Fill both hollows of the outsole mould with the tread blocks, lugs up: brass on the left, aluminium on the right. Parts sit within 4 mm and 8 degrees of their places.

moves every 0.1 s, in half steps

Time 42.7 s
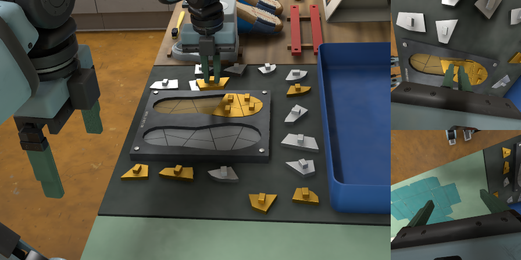C536 R454599373499600500523500597110e415566310 L493654503500600500599500486011e439594558

L473524482
L490532495
L500524500
hold
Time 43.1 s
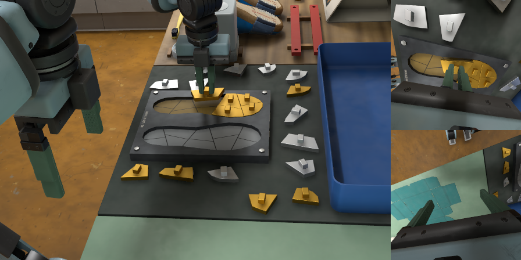C536 R454599373499600500523500597110e415566310 L491660501500600499599500486011e439595558

hold
hold
L499500498
L499504498
L500508500
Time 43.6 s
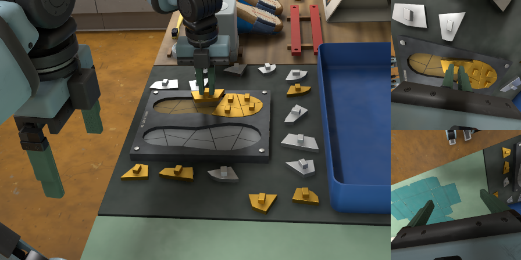C536 R454599373500600500523500597110e415566310 L491660501500600499599500486011e439596558

L500508500
L500508500
L501508502
L503508503
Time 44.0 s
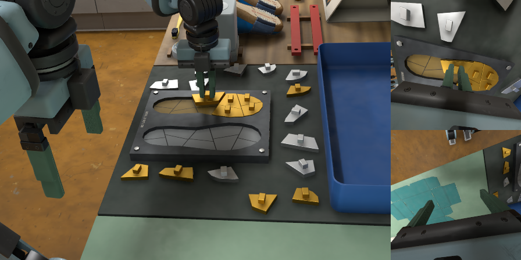C536 R454599373500600500523500597110e415566310 L491662501500600499599500486011e439596558

L503508503
L501506502
hold
L500500500
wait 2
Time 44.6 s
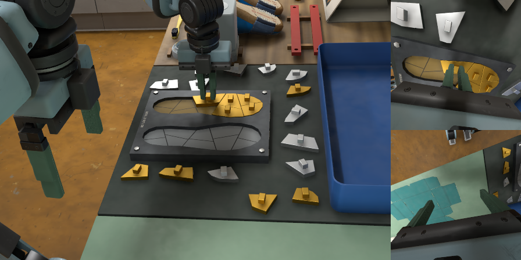C536 R454599373500600500523500597110e415566310 L491664502500600499599500486011e439597558

L500500500500500500512
hold
hold
hold
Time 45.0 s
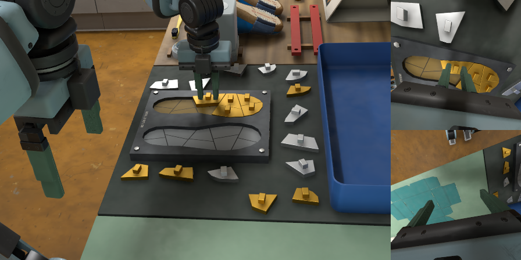C536 R454599373500600500523500597110e415566310 L491664502500600499599500486023e439597558

L500488500
L500464500e499484503
L504456486500502500500
L509472463
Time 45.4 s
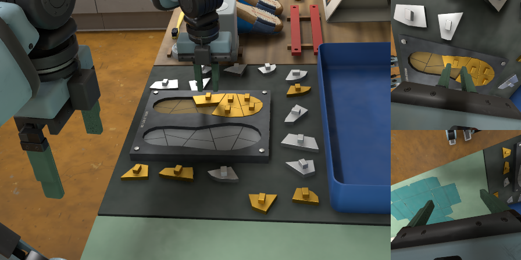C536 R453599373500600500523500597110e415567310 L492657500500600499599500485023e440594558

L516488435500502500500
L525494411500504500500
L529494397500506500500
L528496394500506500500e568486425
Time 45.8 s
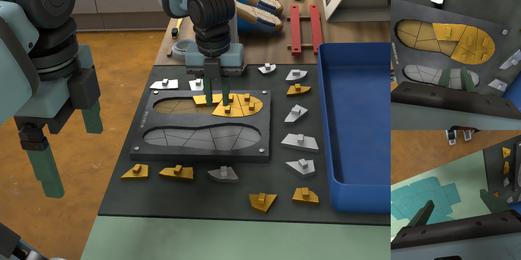C536 R454599373499600500523500597110e415567310 L497656480500600500598500482023e452593546

L528498394500506500500e562486420
L528500394e557490413
L528504394500504500500
L530508395499506498500
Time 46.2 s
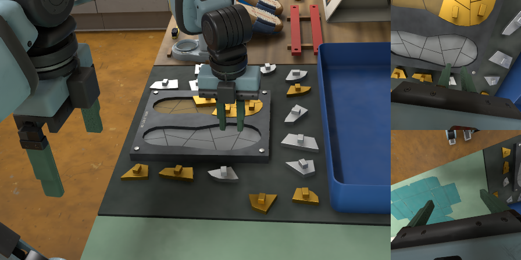C536 R454599373500600500523500597110e414566310 L503656457499600500598501479023e465590527

L526514396500506500500
L528512396498506501500
L528514396499506498500e527510398
L528520396499504498500e519512394
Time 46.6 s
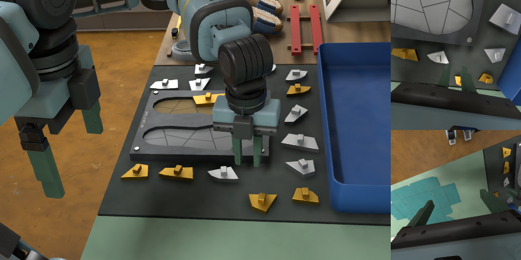C536 R454599373499600500523500597110e415567310 L509660434499600500597501474023e473593505

L526518407499504498500e511512401
L521512425499504498500
L512514454
L506506481
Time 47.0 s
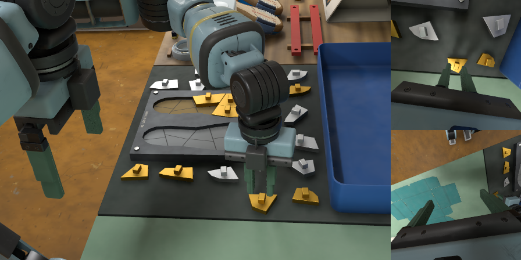C536 R454599373499600500523500597110e415567310 L513662420500600500596500473023e474596487

hold
hold
hold
L500510500
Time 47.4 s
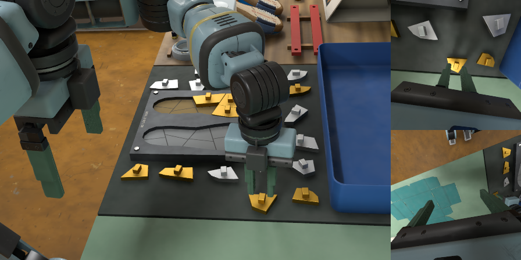C536 R454599373500600500523500597110e415567310 L513662420500600500596500473023e474596486

L500522500
L500524500
L502516499
L500508500
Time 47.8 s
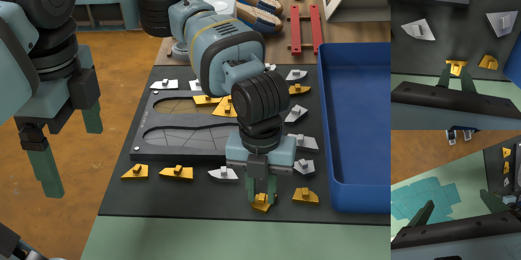C536 R454599373499600500523500597110e415567310 L513667420500600500596500473023e474599486

hold
hold
hold
L500500500500500500477
hold
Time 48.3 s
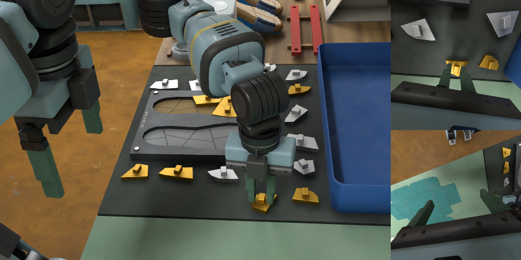C536 R454599373500600500523500597110e415567310 L513667420500600500596500473014e474599486

hold
hold
L500484500
L500456500
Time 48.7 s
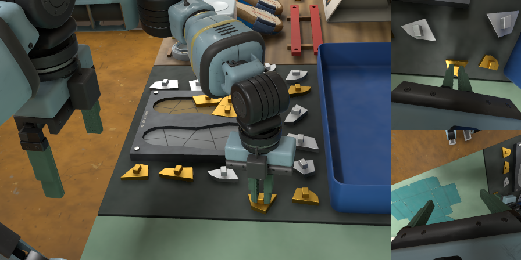C536 R454599373499600500523500597110e415567310 L513666420500600500596500473011e474598486

L497438511
L490440533500498500500e500462538
L481456557498496501500e497466566
L475476578498496501500e492480589
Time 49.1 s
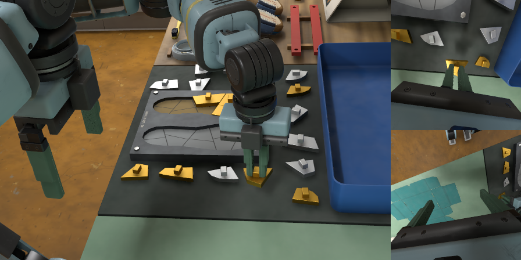C536 R454599373500600500523500597110e415567310 L511654427500600499597500474011e474591495

L472490592501494502500e486488596
L470494594501494502500
L472494592500496500500
L470500592500496500500
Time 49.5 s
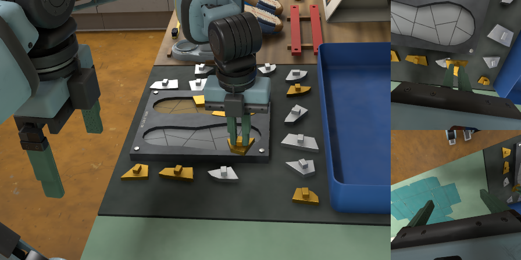C536 R454599373499600500523500597110e415566310 L505652447500600499597500477011e470590516

L470498594500494500500
Re498500501 L470498594e458496584
L470502592501496502500e453498581
L470504592501494502500e451502575
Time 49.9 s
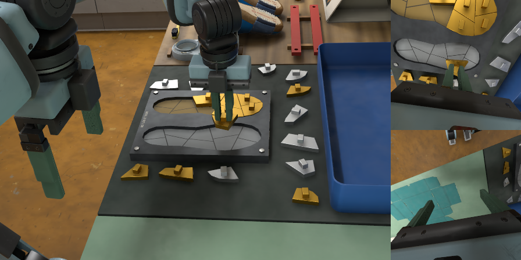C536 R454599373499600500523500597110e414566310 L498653467500600499598500481011e461590535

L472504594
L470508594502496499500
L473508583502494499500
L478508566501496502500
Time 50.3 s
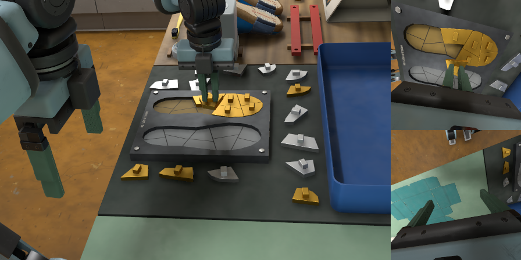C536 R454599373500600500523500597110e414566310 L492654487501600499599499485011e448592551

L487514542501498502500
L493528517
L499528503
L500514500
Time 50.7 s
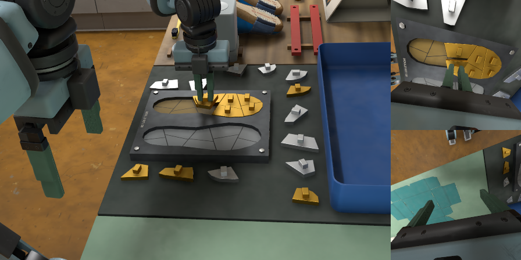C536 R454599373500600500523500597110e414566310 L490659493500600500599500486011e444594554

hold
hold
hold
L502502499
L502506499
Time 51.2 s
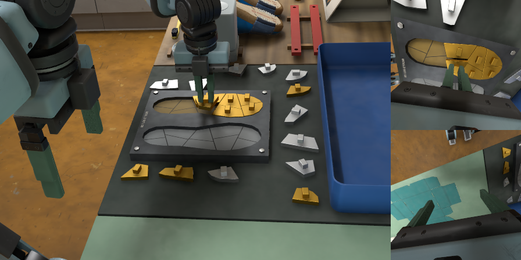C536 R454599373500600500523500597110e414566310 L490660493500600500599500486011e444595554

L500508500
L500508500
L500510500
L500510500
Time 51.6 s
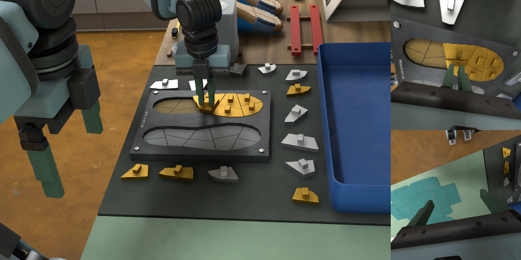C536 R454599373500600500523500597110e414566310 L490662493500600500599500486011e444595554

L502508499
L502506499
L500506500
L500504500
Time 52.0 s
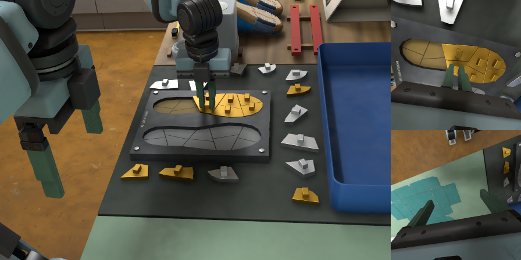C536 R454599373500600500523500597110e414566310 L491663493500600500599500486011e445596554

hold
hold
L500500500500500500512
hold
hold
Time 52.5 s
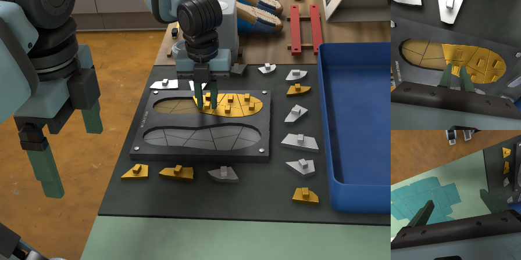C536 R454599373500600500523500597110e414566310 L491664493500600500599500486023e445596554

hold
L500486500
L500462500
L506458487e505480496
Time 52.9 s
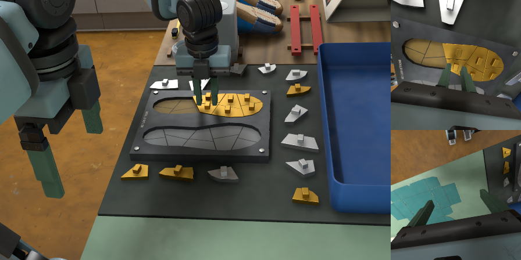C536 R454599373499600500523500597110e414566310 L491660493500600500599500486023e444595554

L519474468
L534488444500498500500
L546494423
L552494411500498500500
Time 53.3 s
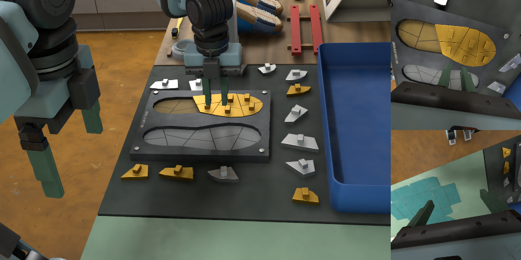C536 R454599373499600500523500597110e414566310 L497656482500600500599500487023e454592545

L555496408e562490416
L556498409500498500500e558494409
L554500408e552498404
L554504408499498498500e542500406
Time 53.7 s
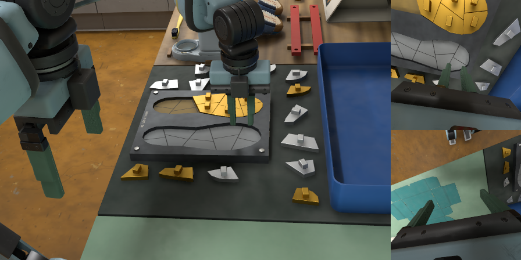C536 R454599373499600500523500597110e414567311 L509655461499600500599501488023e467591525

Re502500499 L554508410499498498500
L556512409499498498500
L554518410500498500500
L553512413499498498500
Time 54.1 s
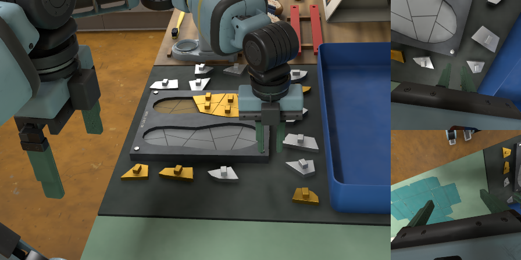C536 R454599373499600500523500597110e415567310 L521658441499600500599501490023e474594501

L550516418499498498500
L547518425499498498500
L540518436
L529514454
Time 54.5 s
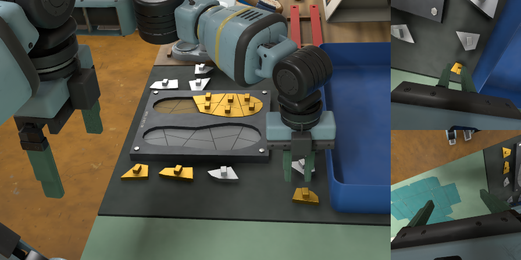C536 R454599373499600500523500597110e415567310 L531661424499600499600501491023e473599475

L516506478
hold
hold
hold
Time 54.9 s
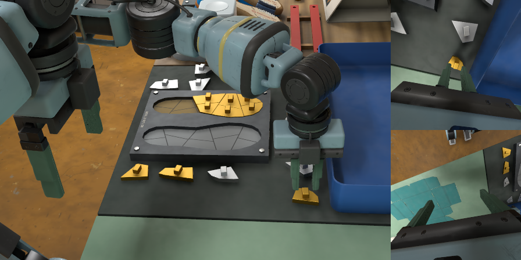C536 R454599373500600500523500597110e415567310 L533662422500600499600500491023e472601469

L500512500
L501522502500498500500
L501524502
L502516499
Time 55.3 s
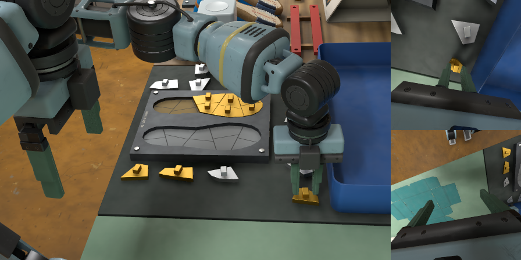C536 R454599373499600500523500597110e415567310 L533666422500600499600500492023e472603468

hold
L500502500
hold
hold
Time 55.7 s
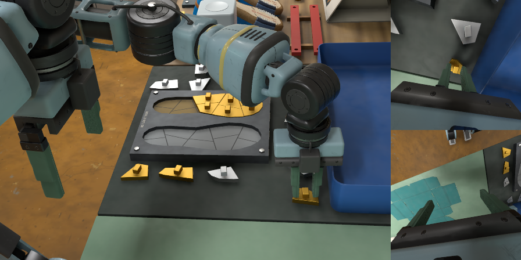C536 R454599373500600500523500597110e415567310 L533667422500600499600500492023e471603468

L500500500500500500477
hold
hold
hold
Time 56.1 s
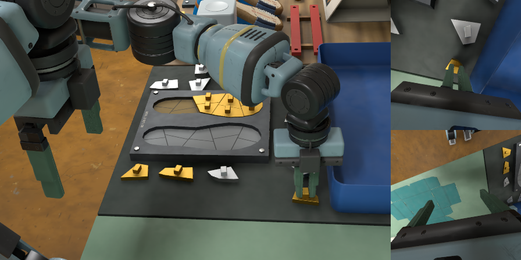C536 R454599373500600500523500597110e415567310 L533667422500600499600500492011e471603468

L500484500
L500456500
L492440509500490500500e510458535
L477444525500470500500e515452571
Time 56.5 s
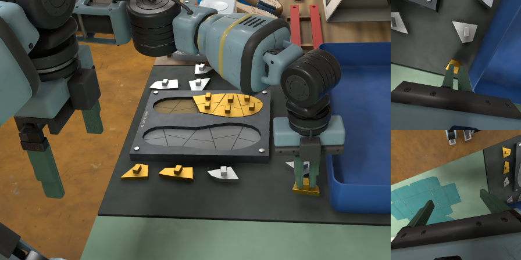C536 R454599373499600500523500597110e415567310 L532659422500600499600500495011e472598471

L463458542500452500500
L453476554500438500500
L445490563500428500500
L439494569498418501500e494478608
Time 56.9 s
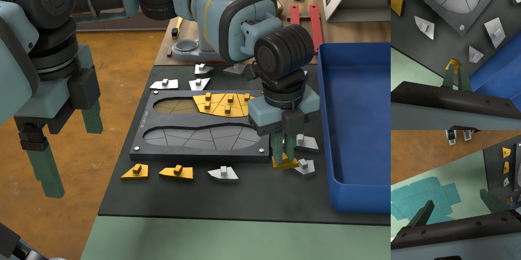C536 R454599373500600500523500597110e415567310 L523653433501600500593499538011e474592494

L432494573499412503500e483474607
L429496577499410503500
L431498576500410500500
L431502576501408502500
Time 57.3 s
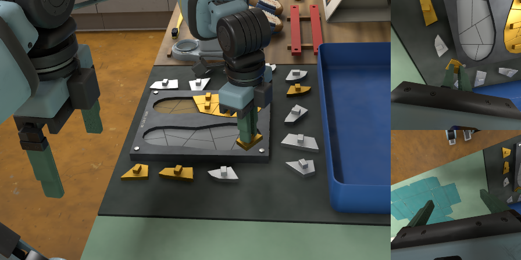C536 R454599373499600500523500597110e415566310 L508652449501600500550500587011e469588516

Re498500501 L432498575501408502500e462488587
L431500576501410502500e457490584
L431500576500410500500e450494584
L432500575500410500500
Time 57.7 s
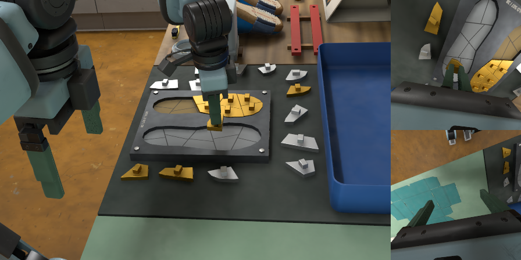C536 R454599373500600500523500597110e414566310 L493652466501600500484500599011e460586535

L431504576498410501500
L431506576499410503500
L432504575501410502500
L432506575500410500500e420516569
